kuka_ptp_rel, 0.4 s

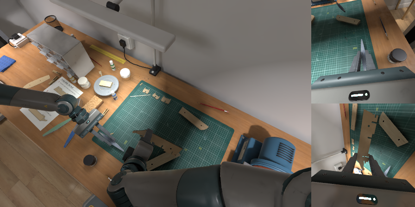R joints 104 -5 -125 131 -150 71 -127, 459 136 171, 55 40 -73, -76 -13 -64, 47. L joints -10 77 -29 127 -87 38 -57, 341 277 41, 11 -67 -73, -98 -18 2, 17. Torso joints 729. Base. Camera 385 -7 763, 31 34 -89, 71 -70 -2

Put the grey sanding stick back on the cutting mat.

R: GRIP(37.1)
L: PTP_REL {A1 -0.25, A2 -0.90, A3 -0.63, A4 -0.68, A5 -1.15, A6 -0.32, A7 -0.53}
L: GRIP(0.0)
